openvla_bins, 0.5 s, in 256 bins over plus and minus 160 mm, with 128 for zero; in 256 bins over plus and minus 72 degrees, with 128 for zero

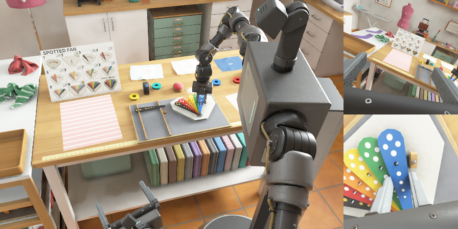R 170 -81 1774, 0 73 68, 99 11 -11, 28. L -128 212 789, -49 -50 71, 86 -39 32, 110. Camera 1152, 1 -76 -65

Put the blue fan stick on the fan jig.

128 128 128 128 128 128 88 128 128 128 128 128 128 255
